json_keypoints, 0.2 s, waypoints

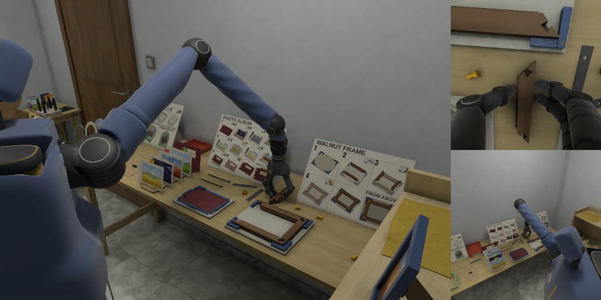R 393 -922 29, -3 -2 -100, 78 63 -3, 41, tips 0 -33 177, 15 31 178, -15 31 178. Base. Camera -906 -435 874, 90 -17 -41, -20 -98 -4
{"arm": {"points": [396.2, -920.3, 149.0, 369.1, -941.5, 30.0, 416.5, -903.0, 28.0], "thumb": [0.0, -32.7, 176.7], "index": [15.2, 30.9, 178.2], "middle": [-15.2, 30.8, 178.3]}, "base": [0.0, 0.0, 0.000]}

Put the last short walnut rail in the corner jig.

{"arm": {"points": [410.1, -937.3, 147.5, 384.3, -957.7, 28.5, 429.3, -921.1, 26.7], "thumb": [0.0, -30.2, 176.2], "index": [15.2, 28.9, 177.7], "middle": [-15.2, 28.8, 177.8]}, "base": [0.0, 0.1, 0.000]}
